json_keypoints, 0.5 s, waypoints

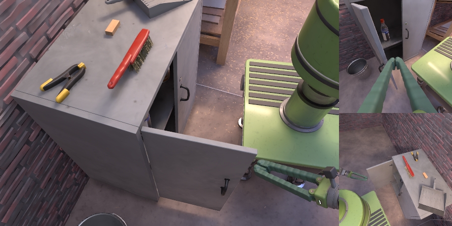R 413 -231 705, -43 -70 -57, -85 52 0, 0. Camera 756 -458 1550, -51 -13 -85, -18 98 -4
{"arm": {"points": [464.9, -146.4, 773.2, 421.8, -235.8, 704.9, 404.7, -225.3, 704.9]}}

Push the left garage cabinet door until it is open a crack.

{"arm": {"points": [566.8, -208.8, 794.3, 507.8, -287.7, 725.0, 492.8, -273.8, 724.9]}}
